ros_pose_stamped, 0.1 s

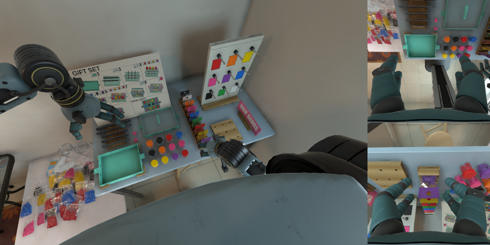R 310 -211 95, 49 0 -87, 0 100 0, 62, tips 19 -39 131, 19 39 131, -19 39 131, -19 -39 131. L 414 156 312, 0 0 -100, 0 -100 0, 112, tips 19 66 131, 19 -66 131, -19 -66 131, -19 66 131. Base. Camera 115 -21 722, 47 -16 -87, -32 -95 0
right_pose: {position: {x: 0.3097, y: -0.2108, z: 0.0954}, orientation: {x: 0.000, y: 0.967, z: 0.000, w: 0.255}}
right_gripper: {position: 0.0624}
right_thumb: {thumb_x: 0.0190, thumb_y: -0.0394, thumb_z: 0.1310}
right_index: {index_x: 0.0186, index_y: 0.0392, index_z: 0.1311}
right_middle: {middle_x: -0.0186, middle_y: 0.0392, middle_z: 0.1311}
right_ring: {ring_x: -0.0186, ring_y: -0.0389, ring_z: 0.1308}
left_pose: {position: {x: 0.4139, y: 0.1560, z: 0.3122}, orientation: {x: 1.000, y: 0.000, z: -0.001, w: 0.000}}
left_gripper: {position: 0.1117}
left_thumb: {thumb_x: 0.0186, thumb_y: 0.0661, thumb_z: 0.1310}
left_index: {index_x: 0.0186, index_y: -0.0662, index_z: 0.1310}
left_middle: {middle_x: -0.0186, middle_y: -0.0662, middle_z: 0.1310}
left_ring: {ring_x: -0.0186, ring_y: 0.0662, ring_z: 0.1310}
base: {forward: 0.0000, left: 0.0000, turn_left: 0.000}

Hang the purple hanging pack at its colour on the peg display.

right_pose: {position: {x: 0.3165, y: -0.2117, z: 0.0880}, orientation: {x: 0.000, y: 0.967, z: -0.001, w: 0.255}}
right_gripper: {position: 0.0627}
right_thumb: {thumb_x: 0.0190, thumb_y: -0.0395, thumb_z: 0.1310}
right_index: {index_x: 0.0186, index_y: 0.0395, index_z: 0.1311}
right_middle: {middle_x: -0.0186, middle_y: 0.0393, middle_z: 0.1311}
right_ring: {ring_x: -0.0186, ring_y: -0.0392, ring_z: 0.1308}
left_pose: {position: {x: 0.4141, y: 0.1562, z: 0.3121}, orientation: {x: 1.000, y: 0.000, z: -0.002, w: 0.000}}
base: {forward: 0.0001, left: 0.0000, turn_left: 0.000}
